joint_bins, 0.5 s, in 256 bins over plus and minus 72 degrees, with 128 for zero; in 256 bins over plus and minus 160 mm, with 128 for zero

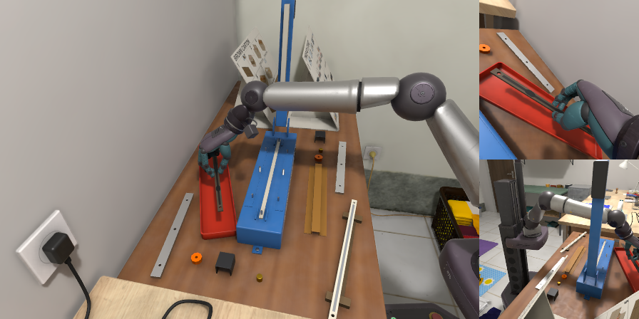R joints 50 54 42 51 -13 51 -34, 685 -307 72, 1 0 -100, 99 12 1, 7, tips 15 37 124, 24 59 126, 7 59 125, -10 41 58, -21 38 54. Torso joints 516. Base. Camera 607 360 596, 1 -81 -59, -100 1 -4

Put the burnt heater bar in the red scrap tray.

129 131 127 134 128 120 126 0 128 128 128 128 128 128 128 128 128 128 128 128 128 128 128 128 128 128 128
